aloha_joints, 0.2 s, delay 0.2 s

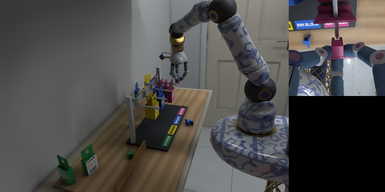R joints -17 24 -56 103 19 65 78, 430 -203 225, -3 -2 -100, -55 -83 4, 8, tips 0 -13 145, 14 8 145, -5 4 145. Torso joints 583. Base. Camera 147 926 673, 36 -83 -42, -93 -37 -7
[-0.300, 0.420, -0.986, 1.796, 0.339, 1.140, 1.359, 0.06, 0.000, -0.013, 0.145, 0.014, 0.008, 0.145, -0.005, 0.004, 0.145, 0.583, 0.000, 0.000, 0.000]

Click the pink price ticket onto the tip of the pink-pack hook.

[-0.286, 0.449, -0.967, 1.798, 0.363, 1.110, 1.351, 0.26, 0.000, 0.018, 0.123, -0.024, -0.012, 0.110, 0.030, -0.018, 0.106, 0.583, 0.000, 0.000, 0.000]
